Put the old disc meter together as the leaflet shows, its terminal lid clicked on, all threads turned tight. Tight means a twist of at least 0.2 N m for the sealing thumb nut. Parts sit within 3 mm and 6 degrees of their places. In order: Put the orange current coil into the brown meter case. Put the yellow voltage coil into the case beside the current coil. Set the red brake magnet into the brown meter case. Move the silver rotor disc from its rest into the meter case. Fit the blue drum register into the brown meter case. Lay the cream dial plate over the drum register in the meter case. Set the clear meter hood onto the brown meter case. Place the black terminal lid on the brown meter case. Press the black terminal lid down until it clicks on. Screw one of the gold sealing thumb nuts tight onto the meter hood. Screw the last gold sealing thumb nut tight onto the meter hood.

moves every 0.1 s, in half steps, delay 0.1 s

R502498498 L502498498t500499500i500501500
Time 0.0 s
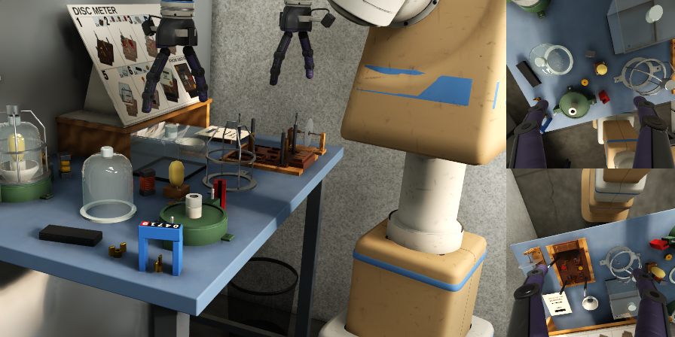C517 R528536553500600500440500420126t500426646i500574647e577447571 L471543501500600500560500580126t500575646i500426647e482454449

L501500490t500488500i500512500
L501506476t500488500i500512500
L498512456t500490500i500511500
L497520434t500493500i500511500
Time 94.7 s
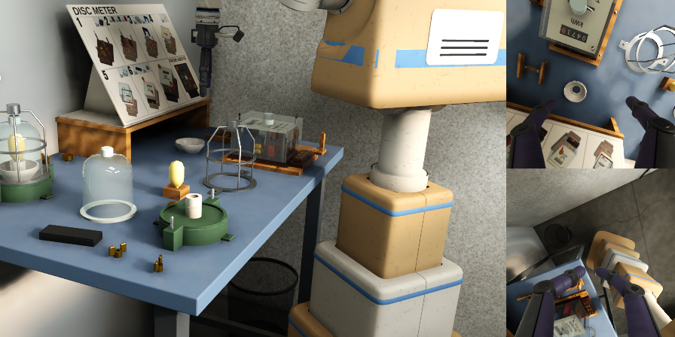C517 R595537628500600500568500427015t500484646i500515647e645448640 L478549581500600500499500400108t500563646i500438647e463457534

B497506519
B495511533
B493515547
B492519558
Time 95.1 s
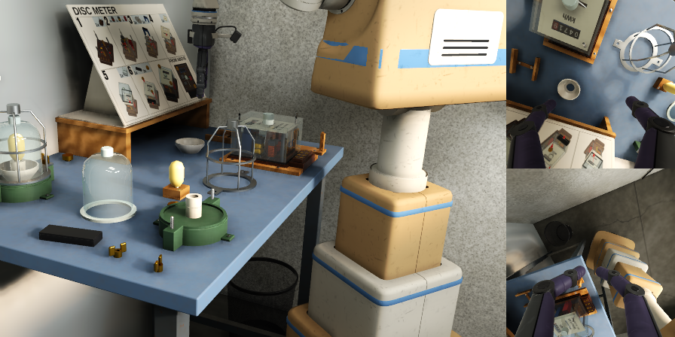C517 R588537626499600500573500432015t500484646i500515647e633448641 L475549571500600500505500400108t500563646i500438647e461457519

B490522567
B489524574
B488525579
B487525581
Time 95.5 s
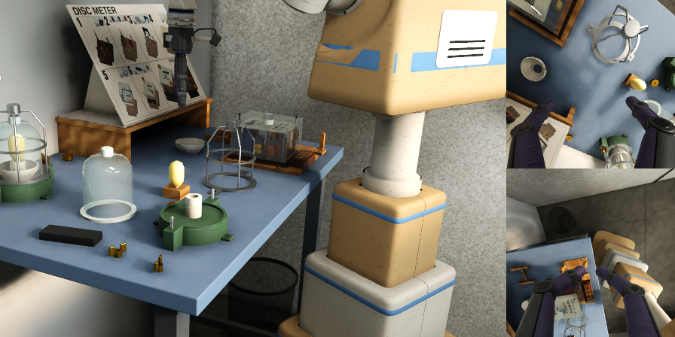C517 R565537615500600500585500447015t500484646i500515647e606448639 L465550539500600500524500403108t500563646i500438647e462457485

B488525577
B489524573
B490521566
B491518556
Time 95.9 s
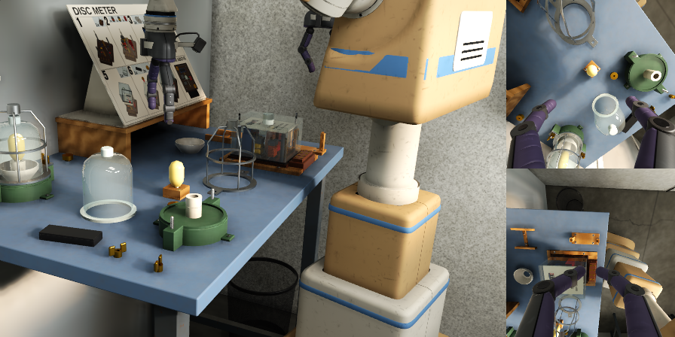C517 R546537600500600500594500465015t500484646i500515647e585448633 L462550507500600500542500409108t500563646i500438647e468457458

B493515545
B496510531
B498505517
hold
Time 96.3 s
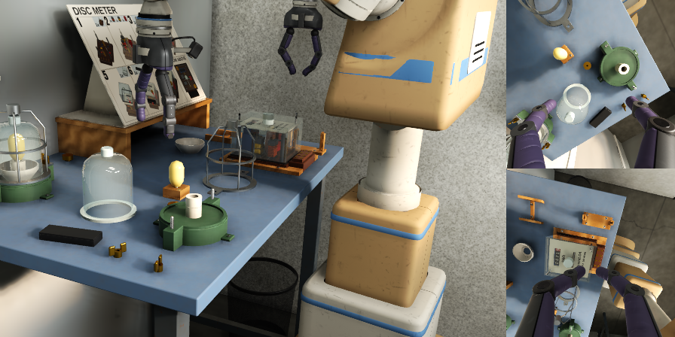C517 R534537588500600500597500477015t500484646i500515647e569448626 L463550484500600500554500416108t500563646i500438647e476457437

hold
hold
hold
L500498496500498500500
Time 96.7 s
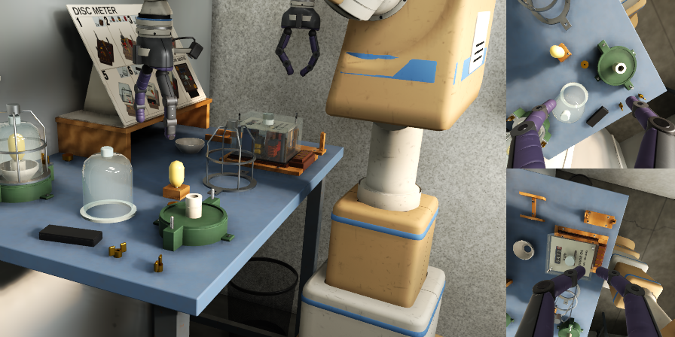C517 R533537588500600500598500478015t500484646i500515647e568448626 L464550483500600500555500416108t500563646i500438647e477457436

L489502489500490500500
L475508477500478500500
L454516458500462500500
L435524443500448500500
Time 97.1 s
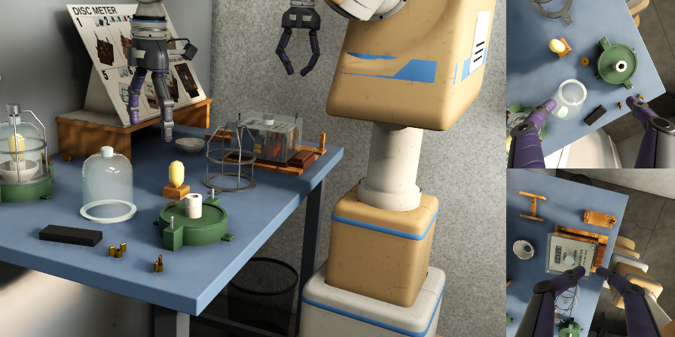C517 R533537587500600500598500478015t500484646i500515647e568448626 L460551480500600500563500423108t500563646i500438647e476460433

L420530430500438502500
L414536422500432502500
L418550426500434502500
L426568434498440502500e482566505
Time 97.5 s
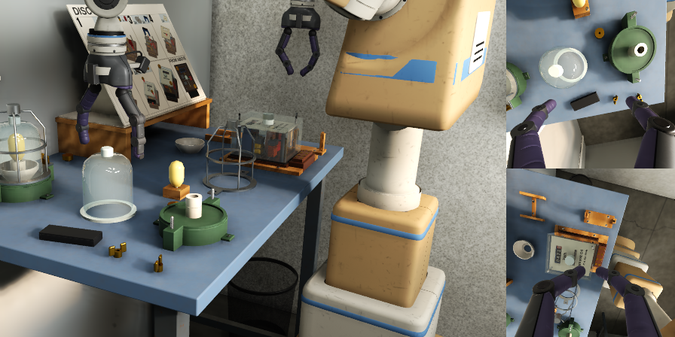C517 R533537587500600500598500478015t500484646i500515647e568448626 L443558466501600501590500457108t500563646i500438647e475468428

L448582457498458502500e481578511
L473586475500478502500e485570511
R504498502 L491572490500490502500e489552511
L500548500e493532512
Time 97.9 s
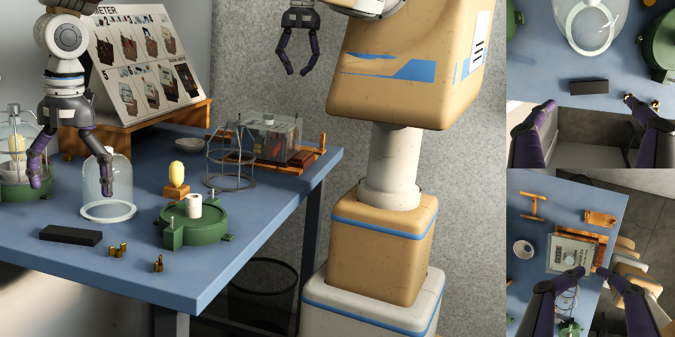C517 R533537587500600500598500478015t500484646i500515647e567448626 L433573458501600500598499481108t500563646i500438647e473479429

L504524504
hold
hold
hold
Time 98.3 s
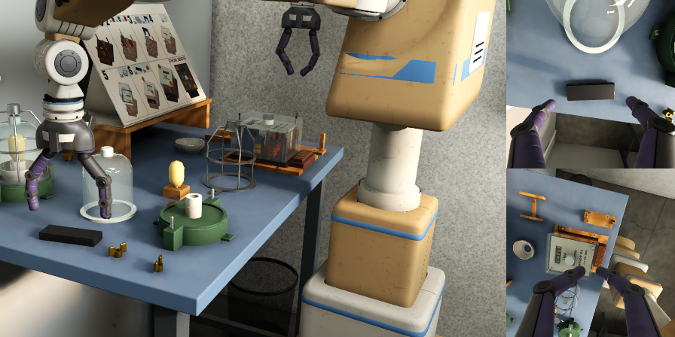C517 R533537587500600500598500478015t500484646i500515647e568448626 L433580457500600500598500482108t500563646i500438647e472483430

hold
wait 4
L504510502
L504524502500502502500
L504534502
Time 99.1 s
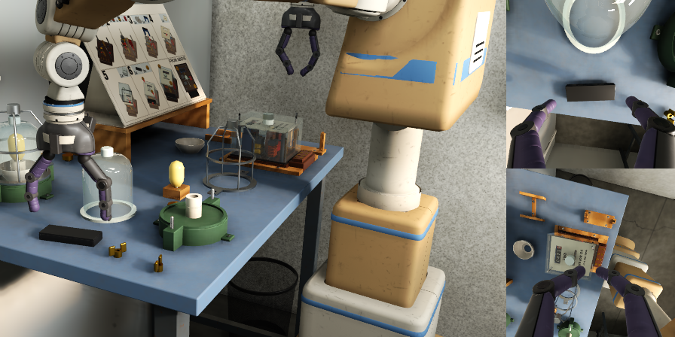C517 R533537587500600500598500478015t500484646i500515647e568448626 L433582458500600500598500482108t500563646i500438647e472484431

L502536502
L502534502
L504528500
L504514500
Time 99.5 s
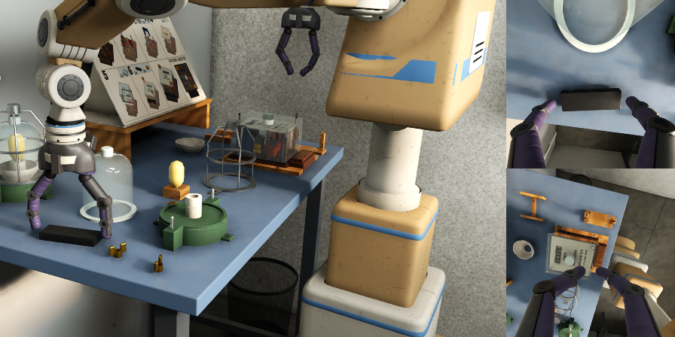C517 R533537587500600500598500478015t500484646i500515647e568448626 L433589458500600500598500481108t500563646i500438647e472488432

hold
L502496502
Lt500493500i500506500
Li500511500
Li500505500
